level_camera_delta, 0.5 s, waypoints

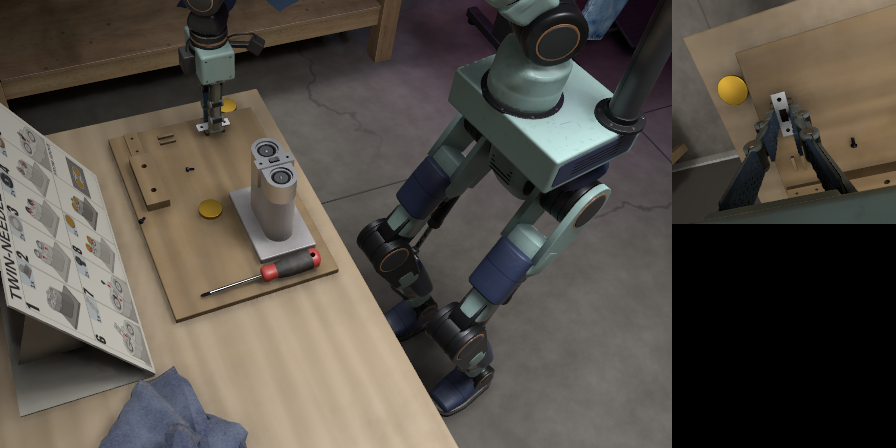R -137 1010 1074, 1 100 0, 41 -1 -91, 18. Camera 1851, 7 77 64, 100 -9 0

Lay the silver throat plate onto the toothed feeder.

R565367383500500500497
